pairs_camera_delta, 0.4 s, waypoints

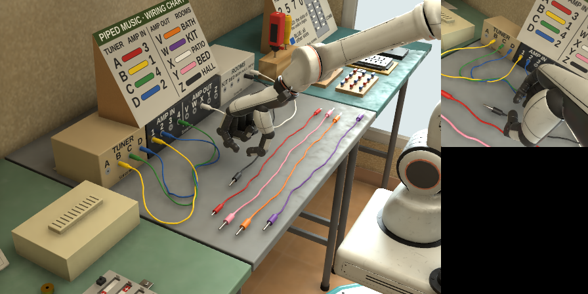R 57 17 1388, -10 92 39, -87 -26 41, 7, tips 25 46 155, 25 87 157, 9 62 105, -14 57 93, -30 56 84. Base. Camera 800, 0 -85 -52

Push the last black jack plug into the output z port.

position x=-1 y=-1 z=+2 rotation rx=-0.3 ry=+0.0 rz=-0.1 grip=+1 thumb thumb_x=+0 thumb_y=+0 thumb_z=+0 index index_x=+0 index_y=+0 index_z=+0 middle middle_x=+0 middle_y=+0 middle_z=+0 ring ring_x=+0 ring_y=+0 ring_z=+0 little little_x=+1 little_y=+0 little_z=+0 | base forward=+1 left=-2 turn_left=+0.0
